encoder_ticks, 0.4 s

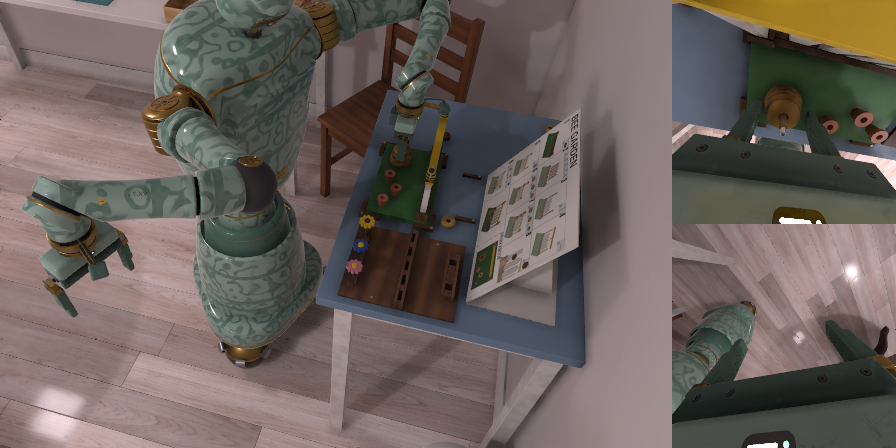R joints 114 10 70 113 27 126 9, 242 -565 227, 0 0 -100, 0 -100 0, 110. L joints 115 59 -111 133 117 -94 123, 384 235 60, -1 0 -100, 36 -93 0, 60. Torso joints 245. Base. Camera 877 -776 1038, -37 54 -76, 80 59 3
3349,2164,2846,3329,2355,3484,2146,110,3358,2722,783,3566,3375,980,3443,60,245,0,0,2048

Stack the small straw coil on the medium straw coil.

3349,2165,2846,3329,2355,3484,2146,110,3397,2721,795,3561,3434,959,3451,60,245,0,0,2048
